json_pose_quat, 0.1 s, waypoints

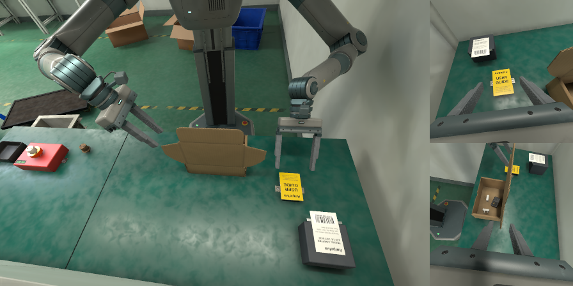R 631 -159 1042, 6 46 -88, 100 -9 1, 46. L 671 296 900, 68 -7 -73, -10 -100 0, 104. Base. Camera 1003 78 1521, -58 -8 -81, -2 100 -8
{"right": {"position": [0.631, -0.159, 1.042], "rotation": [0.157, -0.716, -0.655, -0.182], "gripper": 0.046}, "left": {"position": [0.671, 0.296, 0.900], "rotation": [0.018, 0.929, -0.046, 0.367], "gripper": 0.104}, "base": [0.000, 0.000, 0.000]}

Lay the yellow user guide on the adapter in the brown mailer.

{"right": {"rotation": [0.157, -0.716, -0.655, -0.183]}, "left": {"position": [0.687, 0.294, 0.869], "rotation": [0.016, 0.930, -0.046, 0.364]}, "base": [0.001, 0.000, 0.000]}
